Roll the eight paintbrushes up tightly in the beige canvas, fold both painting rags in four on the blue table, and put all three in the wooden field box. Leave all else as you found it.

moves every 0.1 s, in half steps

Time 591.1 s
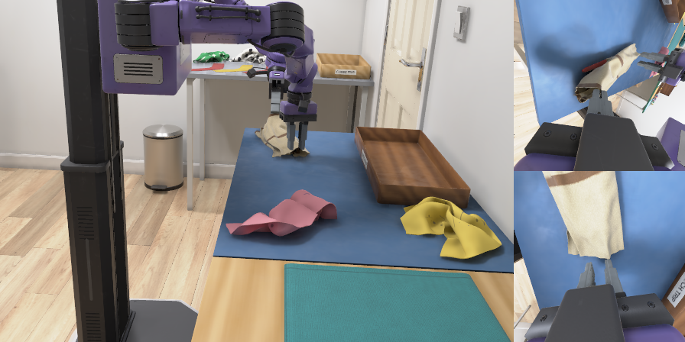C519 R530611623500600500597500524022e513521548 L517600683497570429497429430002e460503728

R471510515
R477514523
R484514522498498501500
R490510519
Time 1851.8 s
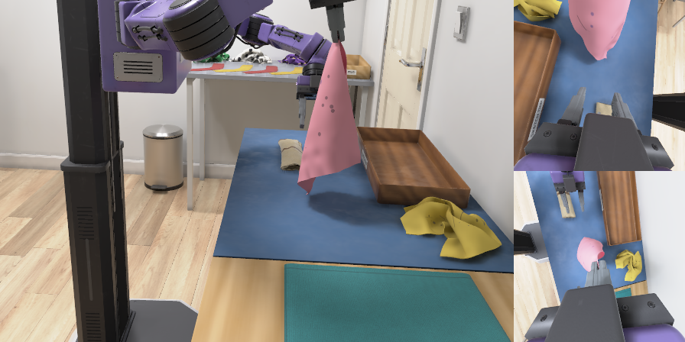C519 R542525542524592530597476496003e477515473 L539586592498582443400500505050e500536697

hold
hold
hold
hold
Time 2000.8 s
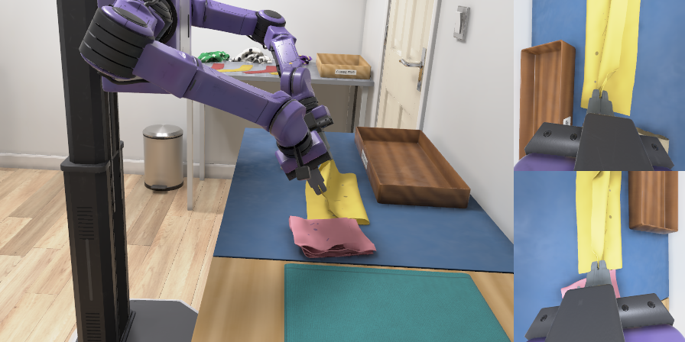C519 R536603523545581538585448510002e446522464 L547605579540581457416551517003e509533681

R486540502495498486500 L487526501504500483500
R496542501494498487500 L496530498505500485500
R503544500492498491500 L504532499506502489500
R508540501490500495500 L510532499509502495500
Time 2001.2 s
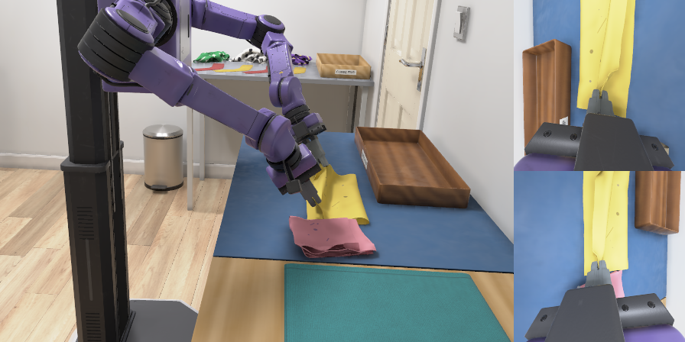C519 R535610523551578536580442513002e447523464 L546610579547578460421558519003e508537679

R511534498490500498500 L514530501509502498500
R513526499490500501500 L517524501508500501500
R511520498491500502500 L517518501508500501500
R507512499 L511512501
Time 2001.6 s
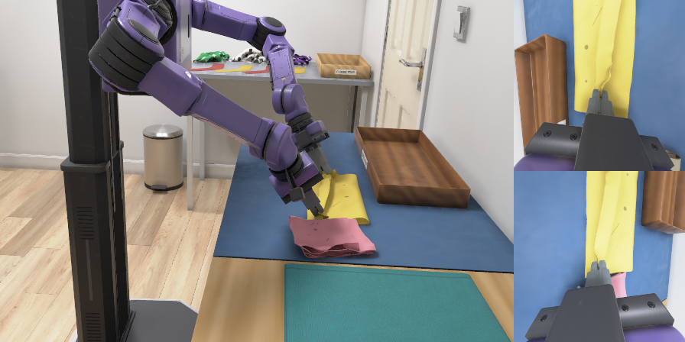C519 R537615523551580532580442516002e450526465 L548615579547580463421557522003e509538676

R504506499497500503500 L508506501504500502500
hold
hold
hold
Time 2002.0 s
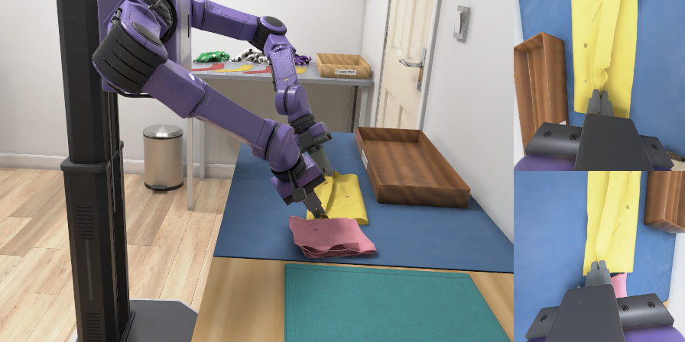C519 R537616523550581531581444516002e451527465 L549615579546581465420556524003e509537675

hold
L498498501501500504510e500498500
L498494504504500510519e502494499
L498492504505500514500
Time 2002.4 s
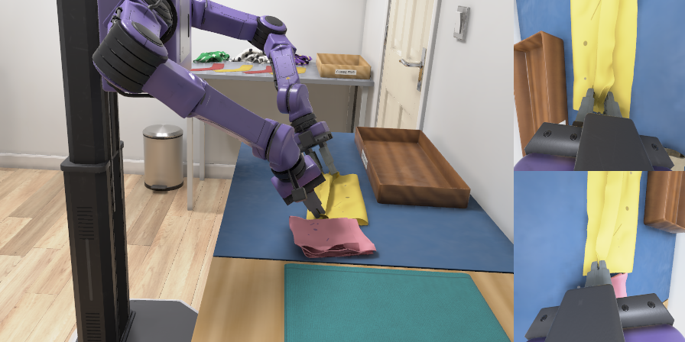C519 R537616523550581531581444516002e451527465 L549615579545582465419554524022e509537675

L498492504506500516500
L494490502506502516500
L493486504505504514507
L492480507507508518500
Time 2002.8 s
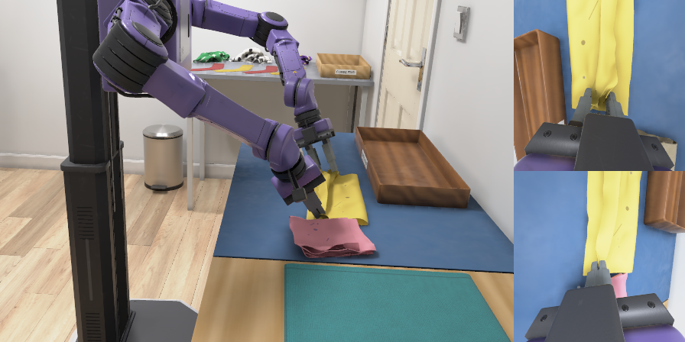C519 R537616523550581531581444516002e451527465 L548613580536588467415545527029e510534674

R500500500 L491474511511510519504
L492470512511512522500
L492470512513512524505
L498470513513512524500
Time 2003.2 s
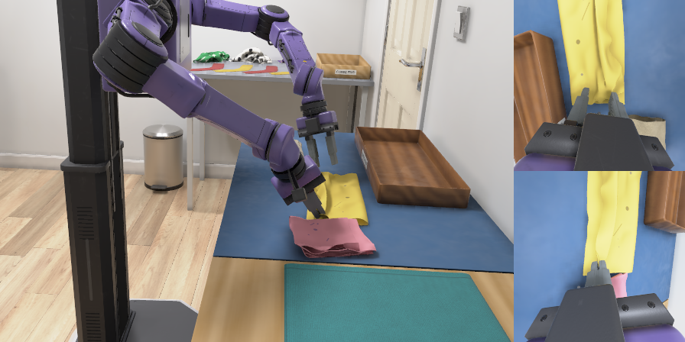C519 R537616523550581531581444516002e451527465 L547608582522593472412532535038e511529673

L499472511513512524505
L501476510513512524500
L499482508513512524500
L500488506510512521500
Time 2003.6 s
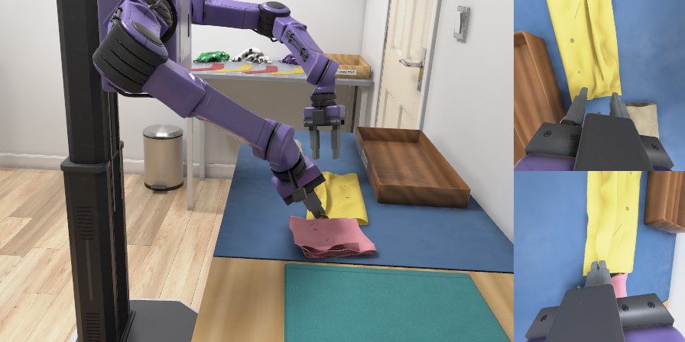C519 R537616523550581531581444516002e451527465 L547605584509597477411519542043e512526671

L500494503506508516500
L500496500504506510500
L500498500501502504503
hold
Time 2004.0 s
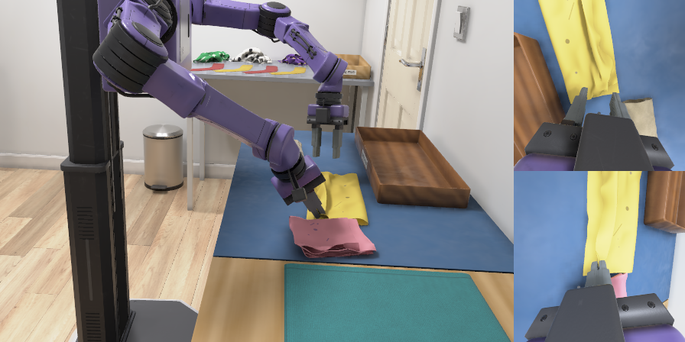C519 R537616523550581531581444516002e451527465 L547604584501598479412511546046e512526668

hold
hold
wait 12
L500500500503502500497e500506494
L500502500506506500500
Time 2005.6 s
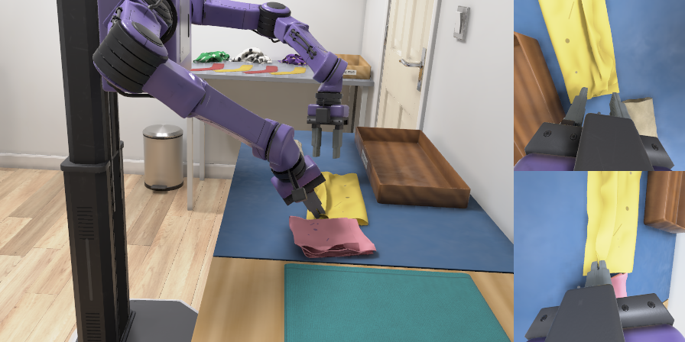C519 R537616523550581531581444516002e451527465 L547604584501598480412510547043e512526668

L498508501509510498500
L498514504511514498496
L497522503513516497500
L497528503513518497500
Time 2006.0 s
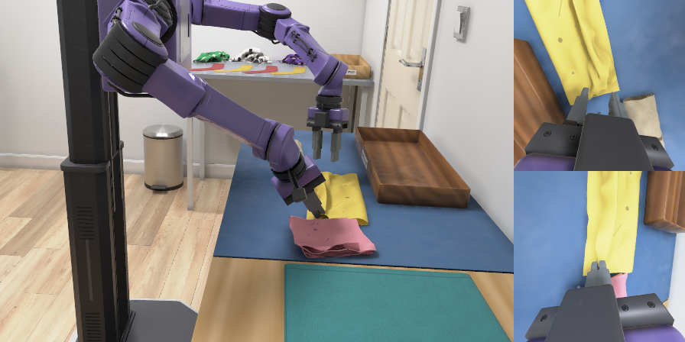C519 R537616523550581531581444516002e451527465 L547606585501599486416508554039e512527665

L497534503513518497500
L495538504513518497496
L495542504513516497500
L497542503513516497500e496524474
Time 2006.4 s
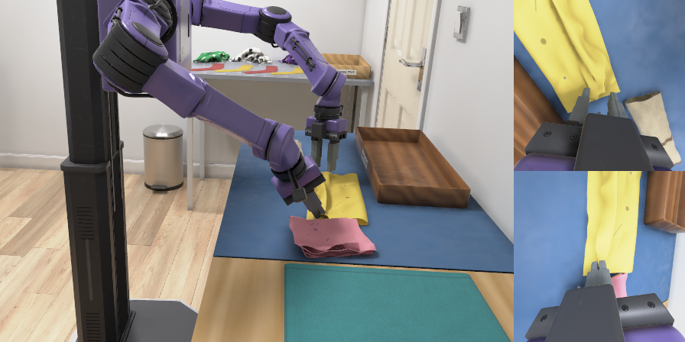C519 R537616523550581531581444516002e451527465 L546613585501600494422505563035e512529661

L500538503511514498500
L498528501507510499500
L501516502504506499500
hold
